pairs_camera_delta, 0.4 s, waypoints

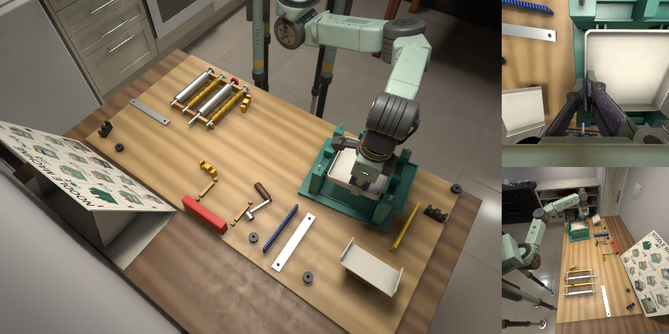R 249 47 770, 3 55 83, 48 -74 47, 2. Base. Camera 795, -3 -55 -83

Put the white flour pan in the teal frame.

position x=+1 y=+25 z=+37 rotation rx=+0.1 ry=+0.0 rz=+0.0 grip=-2 | base forward=+0 left=+0 turn_left=+0.0
